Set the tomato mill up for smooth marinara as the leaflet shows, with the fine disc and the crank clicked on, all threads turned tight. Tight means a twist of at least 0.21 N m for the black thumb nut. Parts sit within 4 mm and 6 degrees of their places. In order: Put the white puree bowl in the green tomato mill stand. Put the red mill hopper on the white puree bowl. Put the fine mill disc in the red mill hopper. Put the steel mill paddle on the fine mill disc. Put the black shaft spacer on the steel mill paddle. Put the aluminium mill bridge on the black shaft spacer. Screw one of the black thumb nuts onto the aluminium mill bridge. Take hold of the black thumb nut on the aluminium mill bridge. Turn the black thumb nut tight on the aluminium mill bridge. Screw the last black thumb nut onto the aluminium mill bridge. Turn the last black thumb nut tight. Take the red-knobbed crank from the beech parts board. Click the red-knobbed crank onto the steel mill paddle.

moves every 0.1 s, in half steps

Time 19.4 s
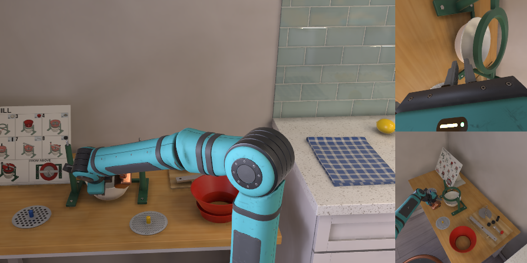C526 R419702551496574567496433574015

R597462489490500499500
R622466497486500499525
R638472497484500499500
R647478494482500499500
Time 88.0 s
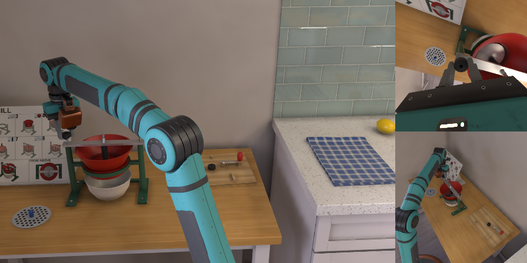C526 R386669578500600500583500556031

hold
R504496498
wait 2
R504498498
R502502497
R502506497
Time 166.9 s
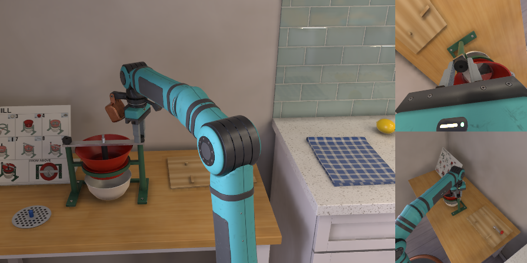C526 R449674581500600500462500408030

R500496500500650500500
R500496500500650500500
R500496500501650501500
R502496501502650501500
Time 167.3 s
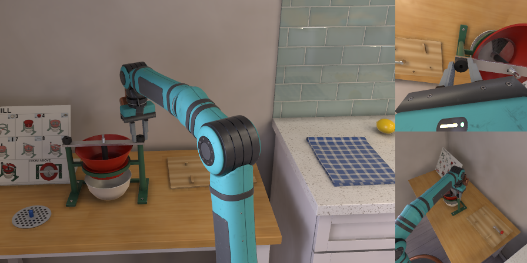C526 R448674581500600500406500466030

R502496501502650501500
R502496500502650500500
R502496500500652500500
R502496499500652500500
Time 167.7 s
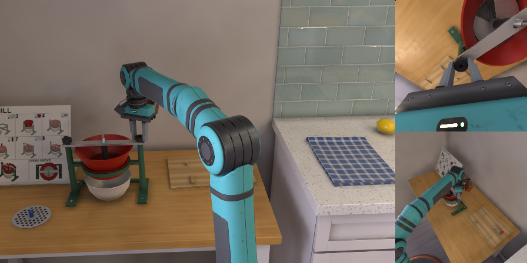C526 R448674582500600500411500546032

R501498497500650500490
R502498499500634500490
R501498498500612500500
R501498498500576500500
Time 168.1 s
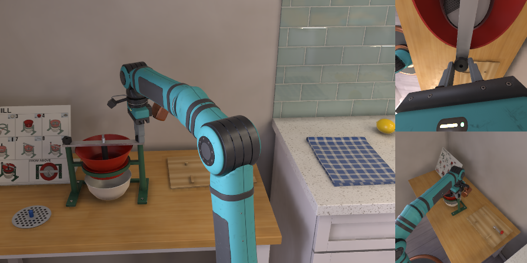C526 R449674582500600500461500592032

hold
hold
hold
R502498500500504502504
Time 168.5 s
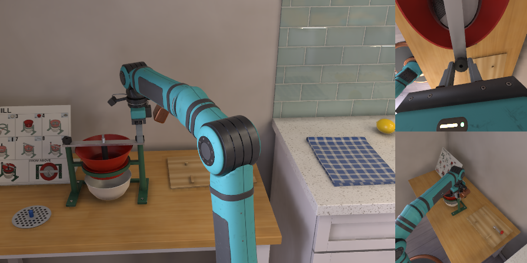C526 R448674582500600500484500599030

hold
hold
hold
hold
R500498500500502500516
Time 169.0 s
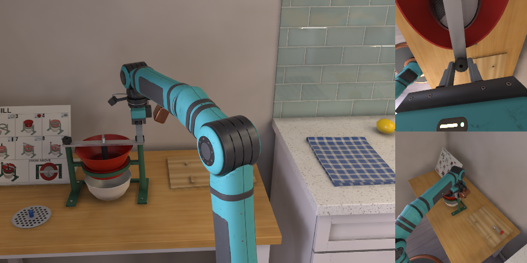C526 R448674582500600500485500599030

hold
hold
R503496496502500500500
hold
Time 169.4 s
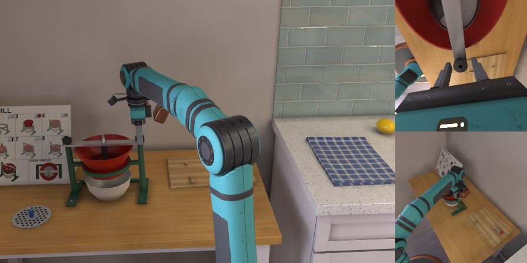C526 R448674582500600500486500599046

hold
hold
hold
R502484498
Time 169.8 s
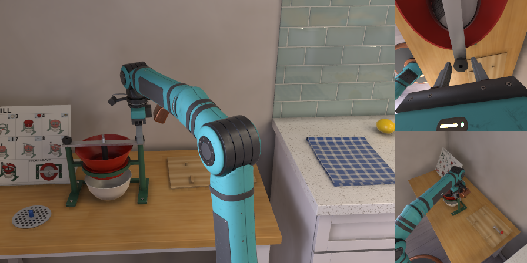C526 R448674582500600500485500599046

R502470498500498500500
R512454504500492500500
R525446510500480500500
R552442527500456500500
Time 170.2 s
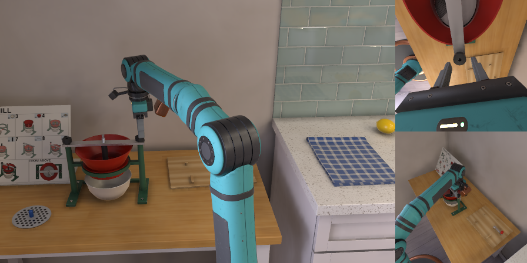C526 R450669582500600500482500598046

R582446542500432500500
R607462557500410500500
R621484564500394500500
R621510566500384500500
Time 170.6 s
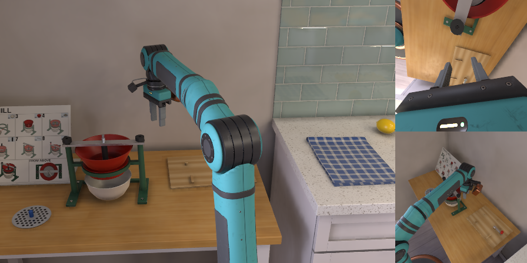C526 R467662592499600500436500576046

R615534562501378498500
R605556556501376499500
R597570551502376499500
R588578547502376499500
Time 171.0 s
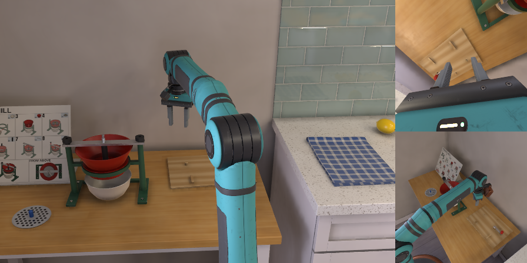C526 R483671601500600500402500518046

R584582543500376500500
R580584543502376500500
R579586542500376498500
R580590543502376499500
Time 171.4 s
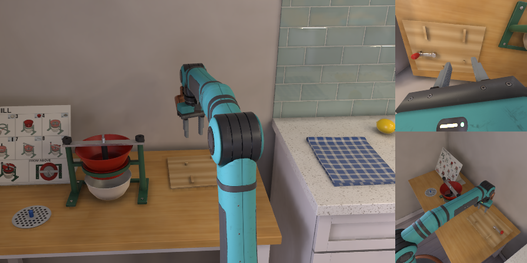C526 R495683608500600500409500459046

R581592543501376498500
R587594547500378500500
R590594548500380500500
R591592550500388500500
